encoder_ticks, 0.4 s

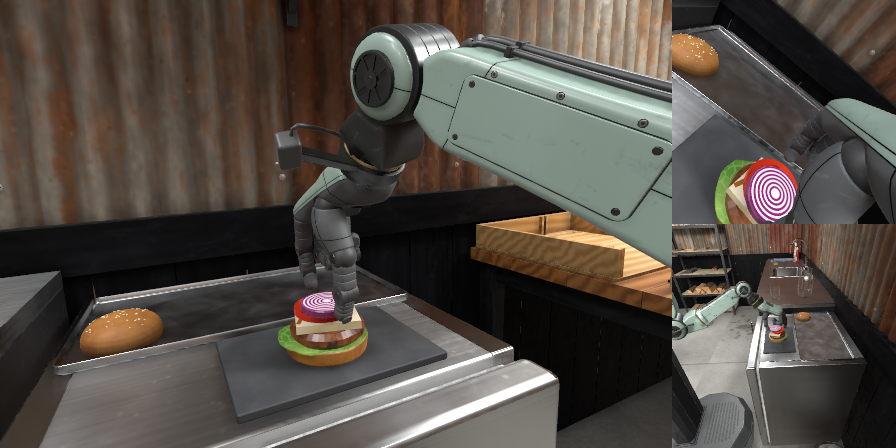R joints -14 -7 123 -13 -77 17, 522 85 88, 8 -1 -100, 99 -8 8, 50, tips 19 9 149, 19 104 149, 8 53 90, -13 48 80. Torso joints 733. Camera 140 284 240, 86 -49 -16, -50 -86 -4
1884,1968,3453,1901,1173,2247,50,19,9,149,19,104,149,8,53,90,-13,48,80,733

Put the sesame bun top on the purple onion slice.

1891,1991,3447,1910,1146,2237,51,19,9,148,19,104,149,8,53,89,-13,48,80,733
